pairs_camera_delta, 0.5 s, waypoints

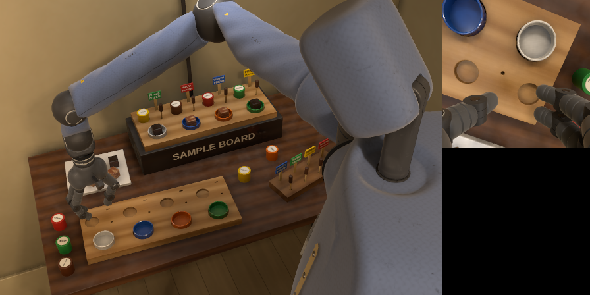R -364 169 1652, 4 75 66, -82 40 -40, 47, tips 0 -35 177, 15 34 178, -15 34 178. Base. Camera 1298, -4 -75 -66

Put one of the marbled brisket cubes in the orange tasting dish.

position x=-55 y=-107 z=+126 rotation rx=-1.1 ry=-18.6 rz=-16.2 grip=-2 thumb thumb_x=+0 thumb_y=+0 thumb_z=+0 index index_x=+0 index_y=-2 index_z=-1 middle middle_x=+0 middle_y=-2 middle_z=+0 | base forward=+0 left=+0 turn_left=+0.0
